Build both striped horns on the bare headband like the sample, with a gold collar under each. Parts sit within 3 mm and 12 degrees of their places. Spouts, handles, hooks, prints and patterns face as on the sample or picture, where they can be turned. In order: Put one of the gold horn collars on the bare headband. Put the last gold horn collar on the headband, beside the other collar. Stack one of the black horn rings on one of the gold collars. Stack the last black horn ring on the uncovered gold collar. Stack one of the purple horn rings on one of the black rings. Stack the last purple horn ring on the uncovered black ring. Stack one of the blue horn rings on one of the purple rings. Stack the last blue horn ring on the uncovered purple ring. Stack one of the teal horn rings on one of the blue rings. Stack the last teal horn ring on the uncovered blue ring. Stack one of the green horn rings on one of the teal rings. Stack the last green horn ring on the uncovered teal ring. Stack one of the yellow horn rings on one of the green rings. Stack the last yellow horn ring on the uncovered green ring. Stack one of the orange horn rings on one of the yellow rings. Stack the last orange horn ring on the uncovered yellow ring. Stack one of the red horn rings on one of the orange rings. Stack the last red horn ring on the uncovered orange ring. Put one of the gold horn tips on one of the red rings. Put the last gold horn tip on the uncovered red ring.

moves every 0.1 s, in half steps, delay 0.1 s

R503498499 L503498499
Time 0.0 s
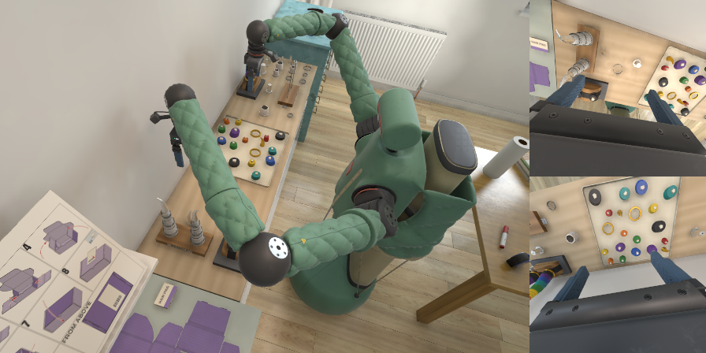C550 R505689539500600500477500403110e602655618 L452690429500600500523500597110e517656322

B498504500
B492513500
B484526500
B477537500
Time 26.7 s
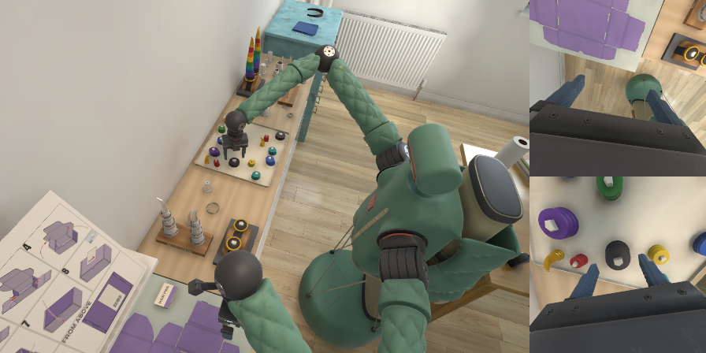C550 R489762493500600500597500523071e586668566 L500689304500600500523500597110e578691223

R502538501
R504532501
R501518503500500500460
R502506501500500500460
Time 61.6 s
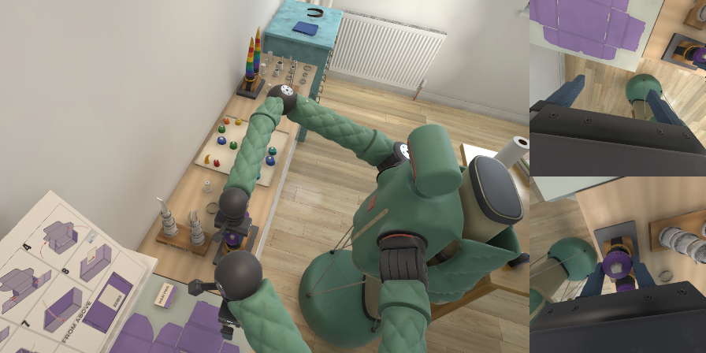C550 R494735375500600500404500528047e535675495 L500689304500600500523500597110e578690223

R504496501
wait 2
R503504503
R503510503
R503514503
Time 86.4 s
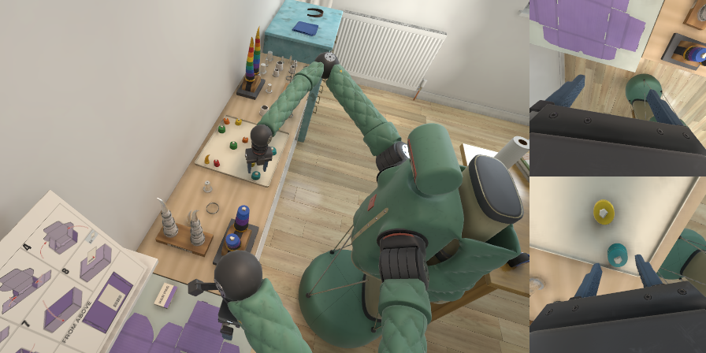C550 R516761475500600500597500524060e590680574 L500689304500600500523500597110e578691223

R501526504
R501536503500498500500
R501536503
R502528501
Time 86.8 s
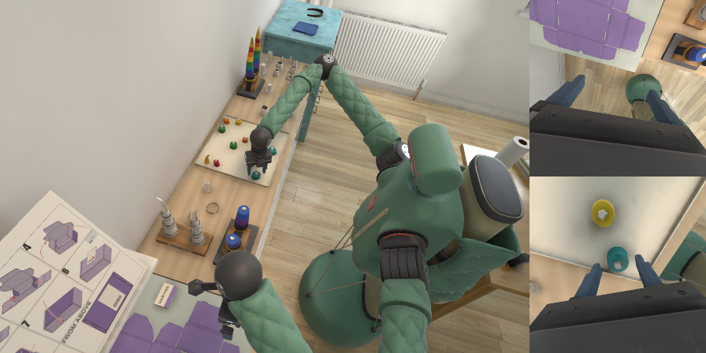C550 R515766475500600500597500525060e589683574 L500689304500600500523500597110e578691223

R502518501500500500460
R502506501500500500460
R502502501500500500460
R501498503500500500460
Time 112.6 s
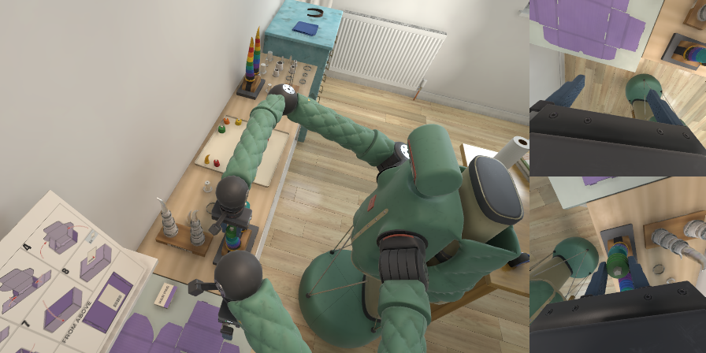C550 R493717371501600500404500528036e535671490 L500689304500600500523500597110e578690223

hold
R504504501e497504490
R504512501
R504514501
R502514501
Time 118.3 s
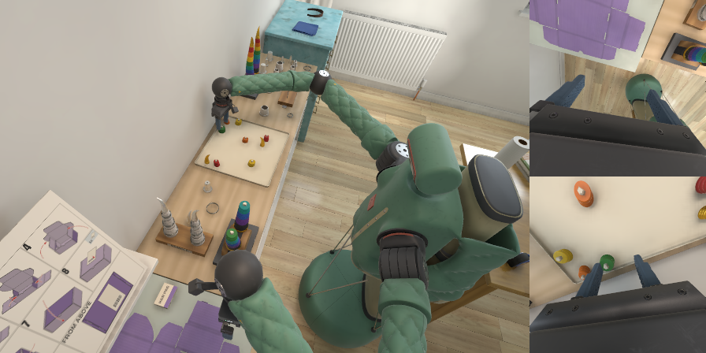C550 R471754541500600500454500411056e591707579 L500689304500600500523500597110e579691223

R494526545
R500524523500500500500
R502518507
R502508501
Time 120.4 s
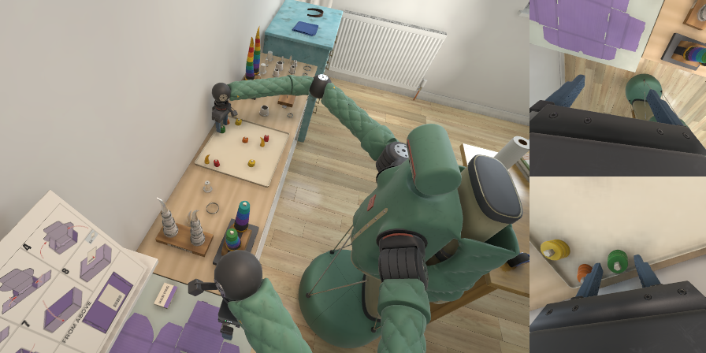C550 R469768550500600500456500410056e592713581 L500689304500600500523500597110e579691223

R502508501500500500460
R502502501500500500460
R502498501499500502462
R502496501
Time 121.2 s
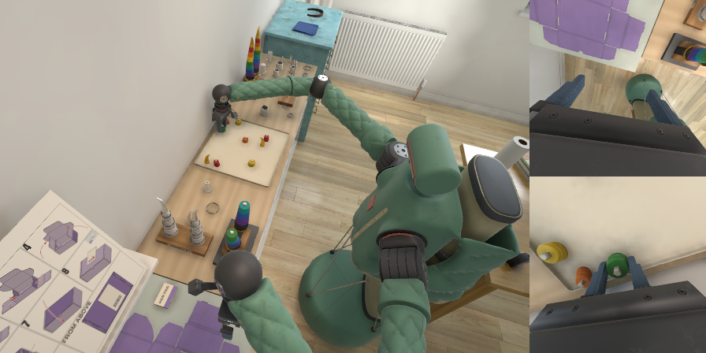C550 R470768548500600500456500410036e593713581 L500689304500600500523500597110e579691223

R526444405e479476486
R529448391
R531452386
R531456386
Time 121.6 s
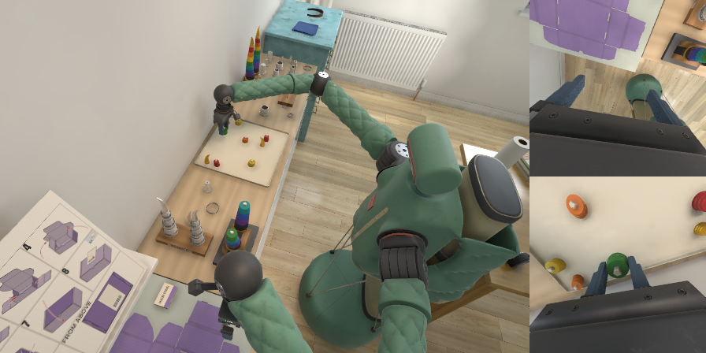C550 R474756530500600501456500410036e590708579 L500689304500600500523500597110e579691223

R531456386498502499500
R531456384e460480471
R533456384e453476464
R532454382e452476461
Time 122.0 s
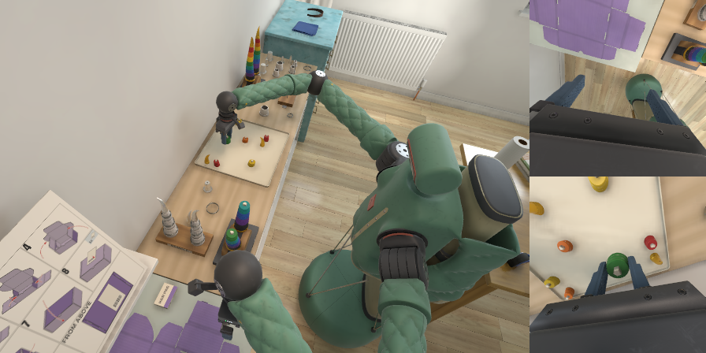C550 R479748505500600500456500410036e584704575 L500689304500600500523500597110e579691223

R531456384e451480459
R531456386e447478453
R530456387e444478448
R531456386e444474444
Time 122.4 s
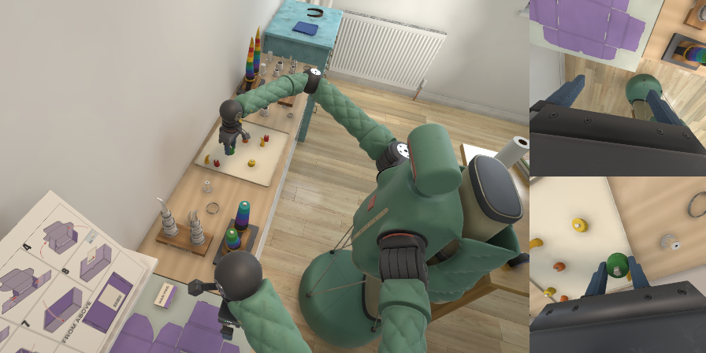C550 R485739480500600500456500410036e575698568 L500689304500600500523500597110e579691223

R531456386
R531454384500502500500
R533456386
R531454384
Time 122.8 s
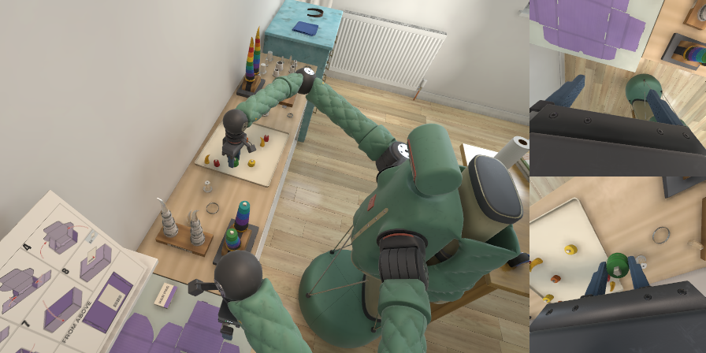C550 R491730455500600501455501411036e564692556 L500689304500600500523500597110e578691223

R531454384e446466421
R531456386e449464418
R532456388e451470417
R531460390e453474413
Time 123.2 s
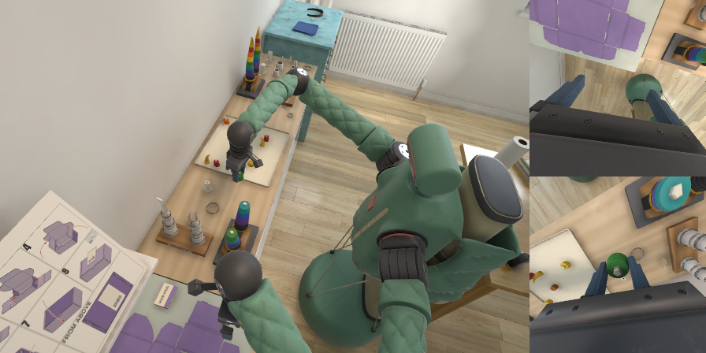C550 R497721430500600501455501411036e554683541 L500689304500600500523500597110e578690223

R526468403e461476420
R523476419
R518492443
R513504464
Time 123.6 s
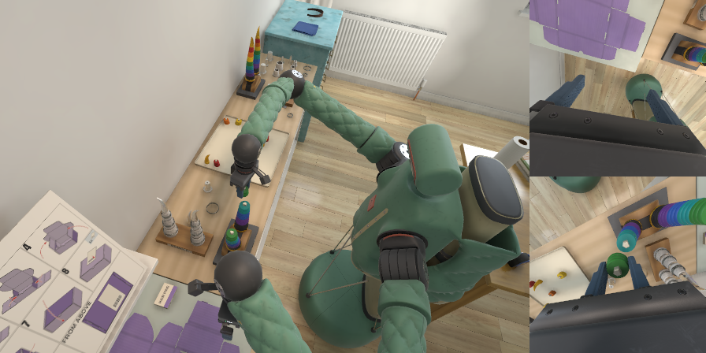C550 R502714408500600501455501411036e546677525 L500689304500600500523500597110e578690223

R506512483
R504514495
hold
R504502501
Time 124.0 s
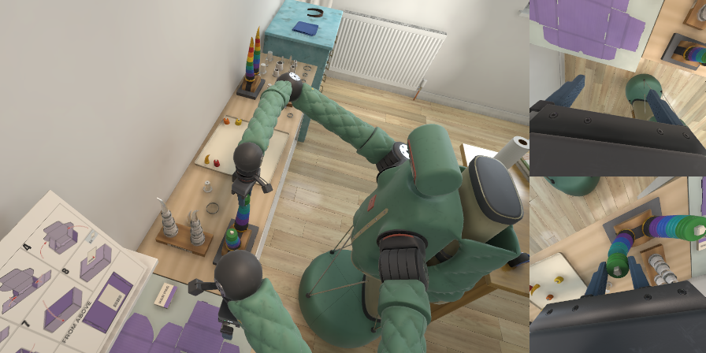C550 R503717403500600500455500411036e543678521 L500689304500600500523500597110e578690223

hold
hold
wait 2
R503496503
R502496505
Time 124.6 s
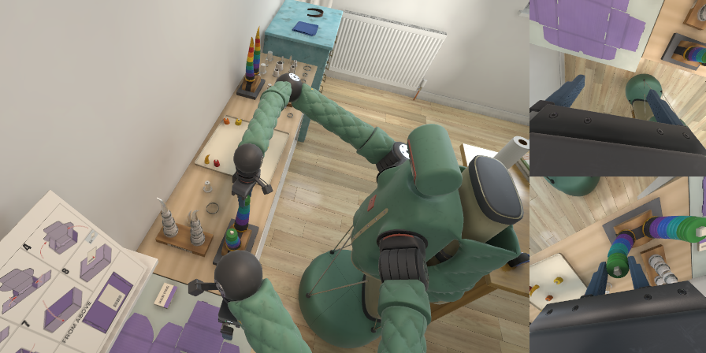C550 R503717403500600500455500411036e543678521 L500689304500600500523500597110e578690223

hold
hold
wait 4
R504504501
R504510499
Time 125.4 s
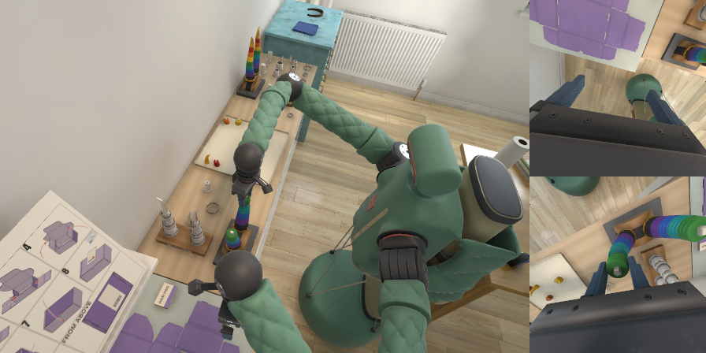C550 R503717403500600500455500411036e544678522 L500689304500600500523500597110e578690223

R504514501
R502512501
R502512501
R504514501
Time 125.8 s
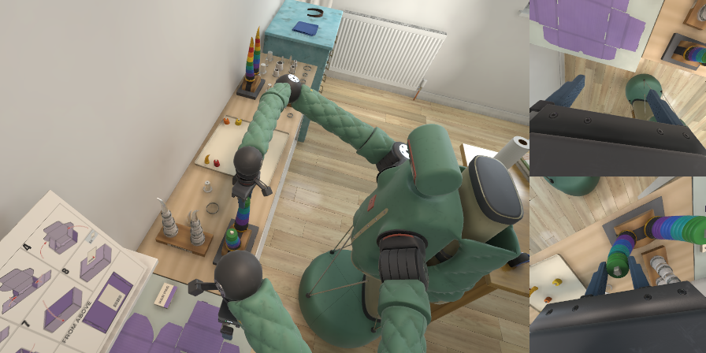C550 R503721403500600500455501411036e543680522 L500689304500600500523500597110e578690223

R504518501
R502518501
R502518501
hold
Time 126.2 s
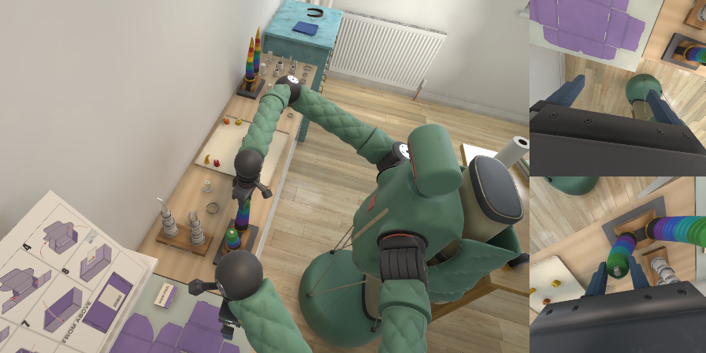C550 R503723403500600500455500411036e543682522 L500689304500600500523500597110e578690223

R502504501
R502498501
R504496501
hold
hold
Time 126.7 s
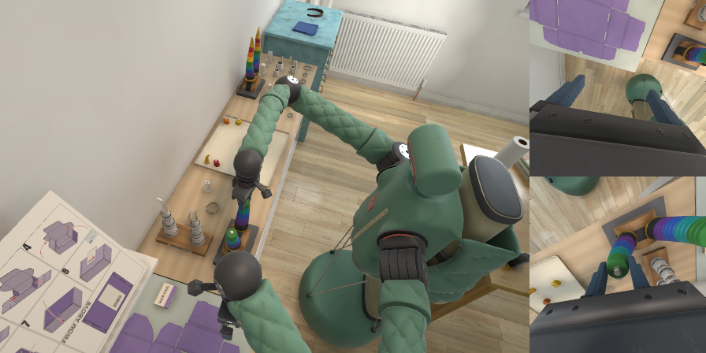C550 R503723403500600501455501411036e543682522 L500690304500600500523500597110e578690223

hold
R503496503500500500516
hold
hold
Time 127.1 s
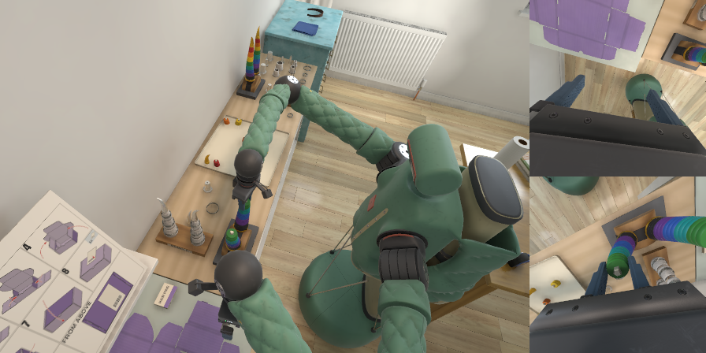C550 R503723403500600500455500411036e543682522 L500689304500600500523500597110e578690223

hold
R502494501
R502478501
R503458503e501482492
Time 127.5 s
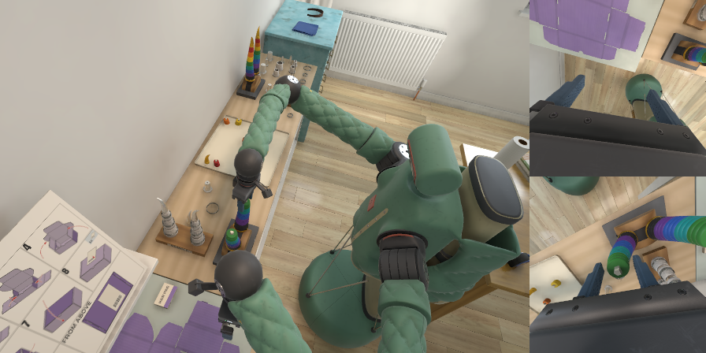C550 R503723403500600500455500411052e543681522 L500689304500600500523500597110e578690223

R503444516e508476501
R504442536e515482518
R506472570500502500500e525502549
R508504601e536520577
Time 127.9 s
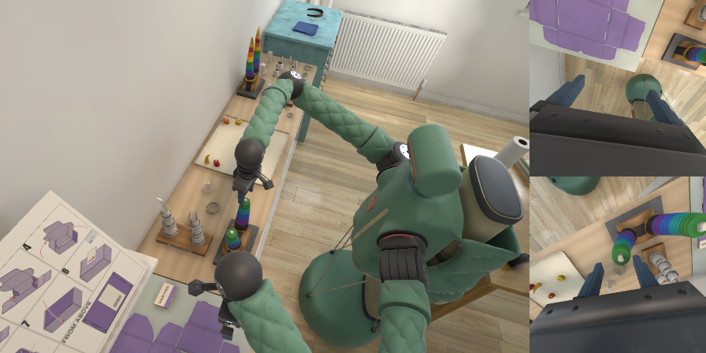C550 R503713406500600500455500411052e545677524 L500689304500600500523500597110e578690223

R508536613498504499500e541538587
R508552618500508500500
R510558614500510500500
R509562616500512500500
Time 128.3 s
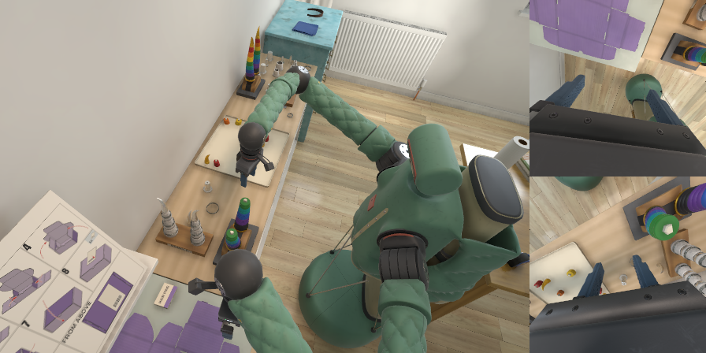C550 R505719429500600500452500412052e556682543 L500689305500600500523500597110e578690223

R509562616501512498500e558550581
R507562615502510501500e562544576
R509562616500510500500e566542571
R508560613500512500500
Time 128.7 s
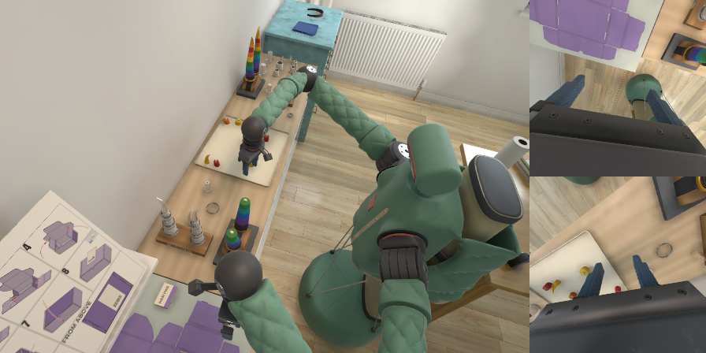C550 R507733454500600500445500417052e570692562 L500689304500600500523500597110e579690223

R509562616500512500500
R508562613500510500500
R508560607500508500500
R508556590502506501500e555528537
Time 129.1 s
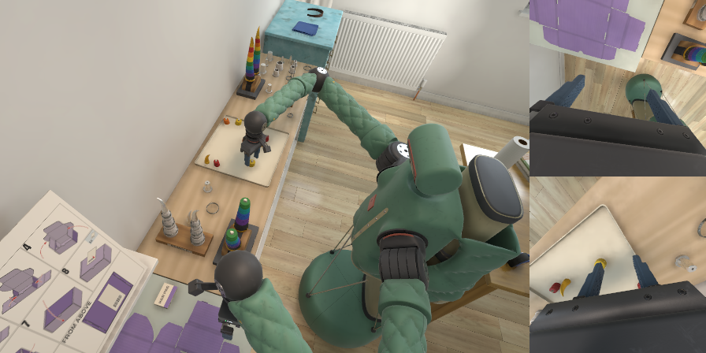C550 R509747478500600500438500422052e587702577 L500689304500600500523500597110e578691223

R505550568502504501500
R504542548
R504530523
R503522510
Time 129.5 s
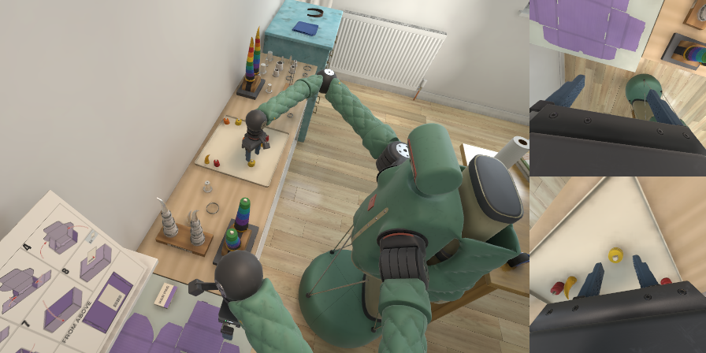C550 R510758493500600500436500423052e598707583 L500689304500600500523500597110e579691223

R502510501
hold
hold
hold
hold
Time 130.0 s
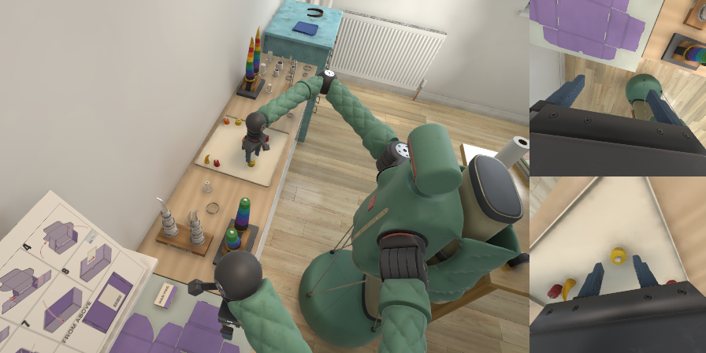C550 R510761494500600500436500424052e599709584 L500689304500600500523500597110e578691223

hold
R500498500
hold
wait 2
R504510501500502500500
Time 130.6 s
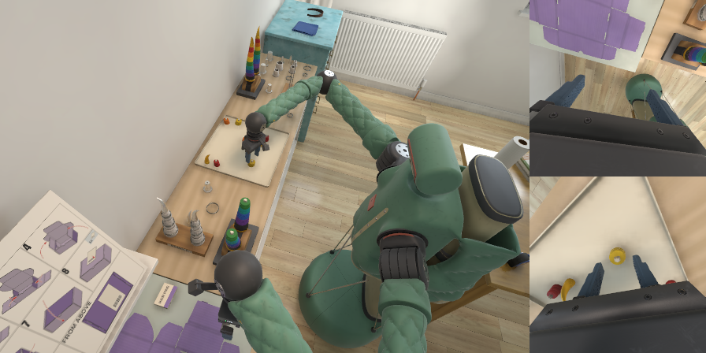C550 R510761494500600500436500423052e599709584 L500689304500600500523500597110e579691223

R504526501
R501536503
R501538503
R502530501
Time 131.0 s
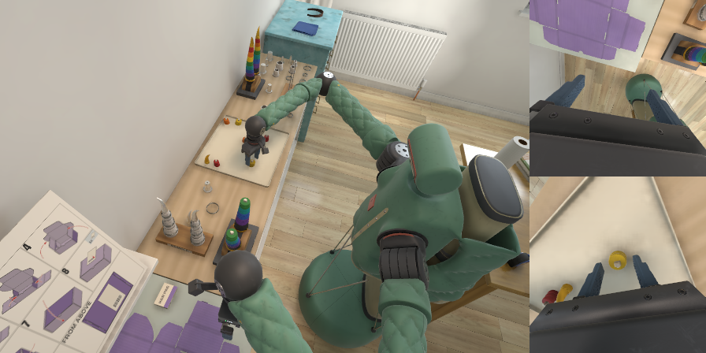C550 R510767494500600500435500424052e598711584 L500689304500600500523500597110e579691223

R502518501500500500460
R502506501500500500460
R502502501500500500460
hold
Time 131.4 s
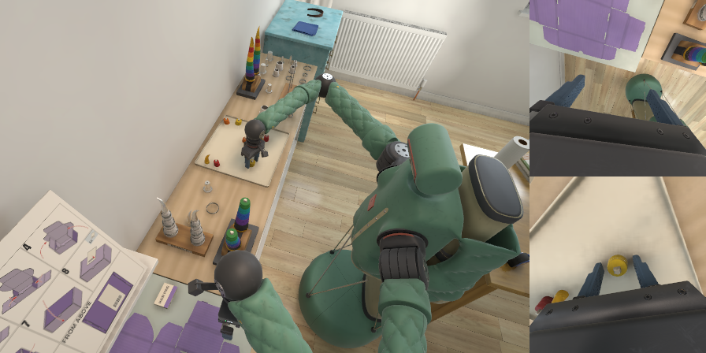C550 R510771494500600500435500424052e598713584 L500689304500600500523500597110e579691223

hold
hold
hold
R504498501500500500462
R502494501
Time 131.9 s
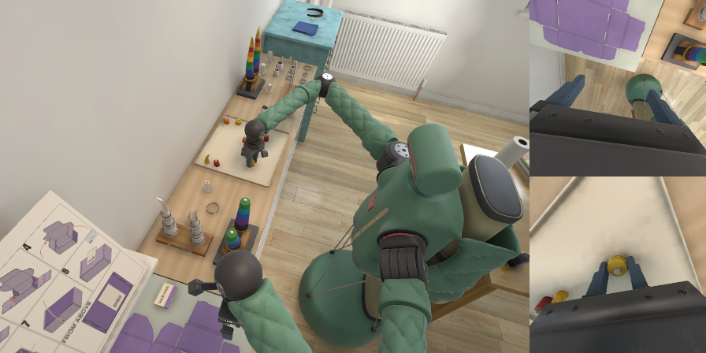C550 R510771494500600500435501424033e598713584 L500689304500600500523500597110e579691223

R501478496
R502460488
R501440462499502502500e467474480
R498426434499508502500e450462469
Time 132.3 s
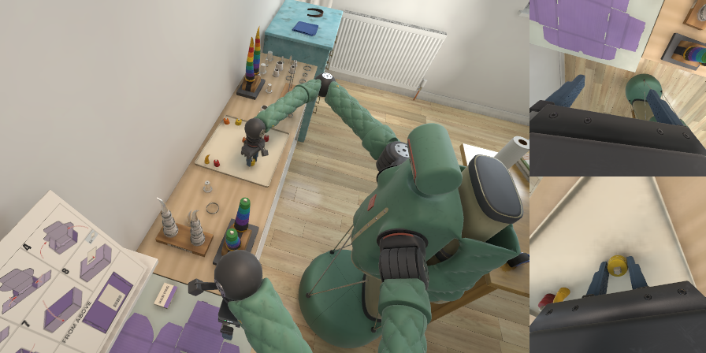C550 R510767493500600500435501424033e597712583 L500689304500600500523500597110e579691223

R497420409500522500500e428462453
R496424401501534498500e420460444
R496426394498544499500e422458440
R497426390497548501500e421456431
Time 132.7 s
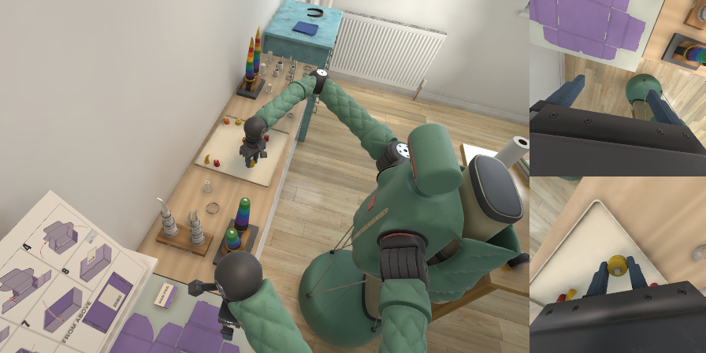C550 R508752475500600501425501434033e585703575 L500689304500600500523500597110e579691223

R497426390499550502500e421454425
R496428392500550500500e425448420
R495426390498550499500
R497426390500550500500
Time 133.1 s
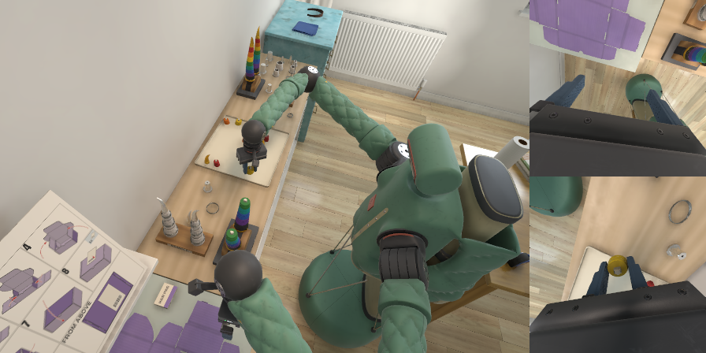C550 R507737452500600501406500466033e569691561 L500689304500600500523500597110e578691223

R496428392500550500500
R496428392499550502500e445438404
R496428392499548502500
R499432397499544502500
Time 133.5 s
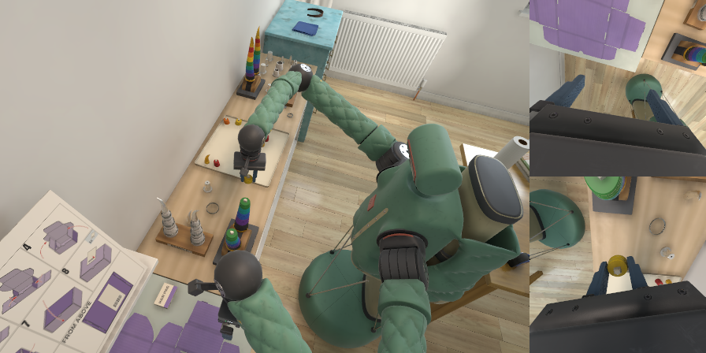C550 R505721428501600501400500502033e556678542 L500689304500600500523500597110e578690223

R497444408498534499500
R497456425498520499500
R499476444499510502500
R501492462499504502500
